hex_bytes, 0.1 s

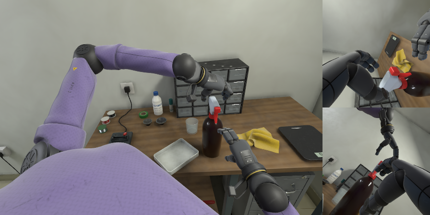R 180 447 439, -16 48 87, -8 -88 47, 83, tips 17 -11 104, 26 92 107, 7 92 107. L 161 307 541, 10 86 51, -99 10 1, 57, tips 17 -4 106, 26 -76 107, 7 -76 107. Camera 626, -6 52 85, 99 11 0

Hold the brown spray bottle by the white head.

8008008008008008000008008008008008008008008008008008008008008008004F0800800800800800800800800800
